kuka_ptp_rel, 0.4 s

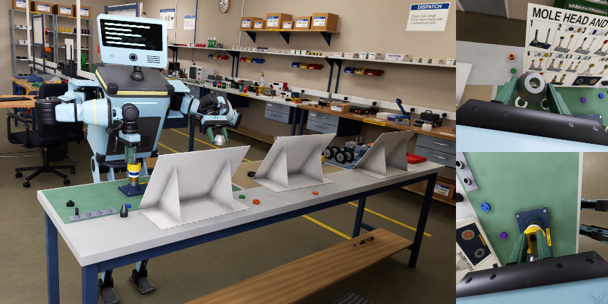R joints 112 43 -87 118 -91 92 161, 432 -169 967, 1 0 -100, -100 -5 -1, 19. L joints 94 46 -57 118 -129 88 53, 570 199 1063, 67 -10 -74, -15 -99 0, 57. Torso joints 435. Base. Camera 1902 -775 1438, -77 59 -25, 59 80 9

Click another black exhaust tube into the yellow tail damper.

R: PTP_REL {A1 0.96, A2 0.07, A3 -0.05, A4 0.14, A5 0.90, A6 0.21, A7 0.11}
R: GRIP(25.7)
L: GRIP(47.4)
